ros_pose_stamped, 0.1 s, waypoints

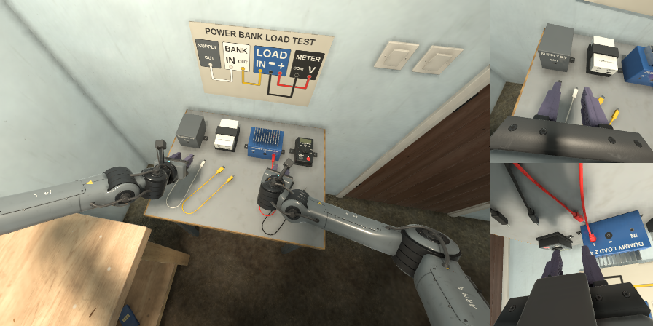R 570 -138 93, 70 -31 -64, 40 92 0, 36. L 595 221 149, 75 -14 -65, -19 -98 0, 36. Base. Head 0 62. Camera 224 0 809, 47 0 -88, 0 -100 0
right_pose: {position: {x: 0.5702, y: -0.1377, z: 0.0928}, orientation: {x: 0.185, y: 0.888, z: -0.087, w: 0.412}}
right_gripper: {position: 0.0358}
left_pose: {position: {x: 0.5951, y: 0.2208, z: 0.1489}, orientation: {x: 0.903, y: -0.086, z: 0.419, w: 0.039}}
left_gripper: {position: 0.0362}
base: {forward: 0.0000, left: 0.0000, turn_left: 0.000}
head: {pan: 0.002, tilt: 1.084}

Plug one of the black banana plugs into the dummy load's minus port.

right_pose: {position: {x: 0.5463, y: -0.1437, z: 0.0906}, orientation: {x: 0.230, y: 0.880, z: -0.107, w: 0.402}}
left_pose: {position: {x: 0.5949, y: 0.2210, z: 0.1496}, orientation: {x: 0.903, y: -0.086, z: 0.419, w: 0.039}}
base: {forward: 0.0003, left: 0.0003, turn_left: 0.000}
head: {pan: -0.004, tilt: 1.083}
